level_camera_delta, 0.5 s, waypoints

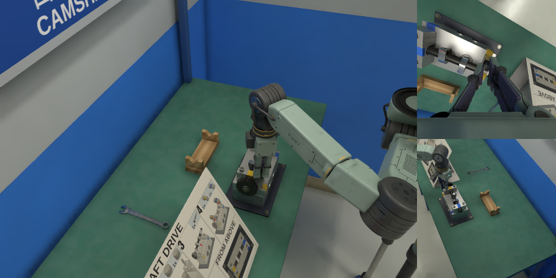R 128 795 751, 0 100 0, 5 0 -100, 11. Base. Camera 945, -2 67 74, 100 3 0

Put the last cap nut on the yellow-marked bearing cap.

R501500499500573500515 B500500500
